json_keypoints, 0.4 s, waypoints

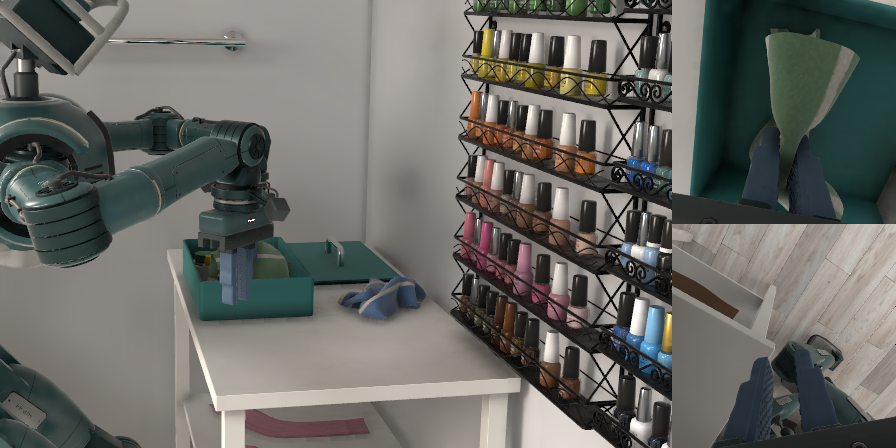R 319 -340 872, 0 0 -100, -71 -71 0, 18. L 413 170 805, -1 -11 -99, 0 99 -11, 9. Base. Camera 128 -1768 1273, 22 95 -20, 98 -22 2
{"right": {"points": [318.9, -340.2, 991.8, 331.9, -326.4, 871.8, 305.1, -353.3, 871.8]}, "left": {"points": [413.8, 183.3, 924.4, 413.2, 183.8, 803.6, 413.1, 155.4, 806.8]}, "base": [0.0, 0.0, 0.000]}

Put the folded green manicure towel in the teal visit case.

{"right": {"points": [318.5, -339.8, 991.5, 331.5, -326.1, 871.5, 304.7, -352.9, 871.6]}, "left": {"points": [412.4, 249.6, 867.8, 412.5, 232.3, 748.4, 412.4, 208.3, 754.4]}, "base": [0.0, -0.3, 0.000]}
